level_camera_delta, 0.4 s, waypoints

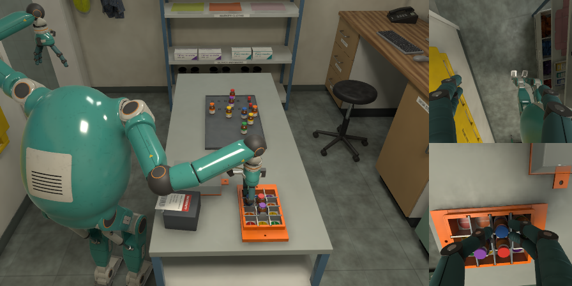R 122 854 812, 0 100 4, -1 -4 100, 26, tips 0 -22 145, 12 21 146, -12 22 147. L -782 646 1489, 0 100 0, 97 0 -24, 126, tips 0 75 145, 12 -74 147, -12 -74 147. Base. Camera 1772, 0 61 80, 100 0 0

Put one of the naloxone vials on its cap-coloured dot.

R498475509500500500501t500499501i500500500m500500500 B500500500
